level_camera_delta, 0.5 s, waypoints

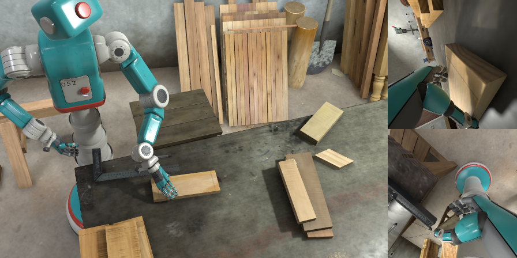R -365 1186 848, 98 21 4, -21 98 -1, 42, tips 10 5 82, 14 57 83, 3 57 83, -8 57 81, -18 58 72. L -18 1195 708, 63 77 12, -19 0 98, 63, tips 9 15 77, 14 -74 79, 2 -73 80, -8 -68 80, -18 -68 68. Camera 1213, 4 78 63, 100 -5 0

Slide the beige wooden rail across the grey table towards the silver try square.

R501500500499500500501t500499500i500500500m500500500r500500500 L489501503500500500500t499502499i500498499m500498500r500498500l500498499
